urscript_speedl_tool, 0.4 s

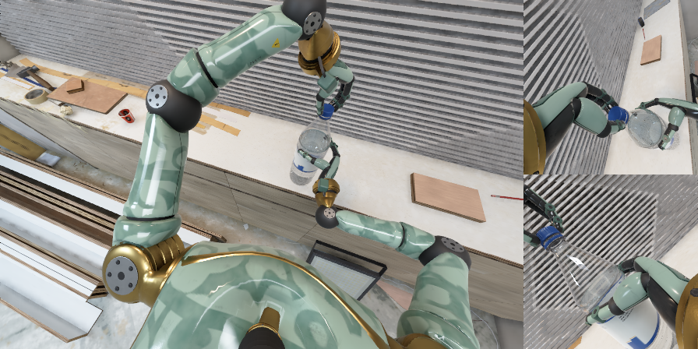R 150 394 316, -50 -1 86, 86 -1 50, 80, tips 13 -7 104, 18 87 105, 4 85 106. L 146 268 322, 1 100 0, -89 0 -45, 23, tips 14 -21 104, 20 -57 105, 5 -57 105. Camera 1485, 0 87 49, 100 0 0

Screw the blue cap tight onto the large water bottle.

speedl(in_tool([0.000, 0.001, -0.001, 0.00, 0.00, 0.00]), a=5) # right
rq_move(47) # right
set_thumb([0.000, 0.000, 0.000]) # right
set_index([0.000, 0.000, 0.000]) # right
set_middle([0.000, 0.000, 0.000]) # right
speedl(in_tool([0.001, 0.000, 0.000, 0.00, 0.00, -0.02]), a=5) # left
rq_move(221) # left
set_thumb([-0.003, 0.071, 0.025]) # left
set_index([0.006, -0.041, 0.012]) # left
set_middle([0.000, -0.035, 0.012]) # left
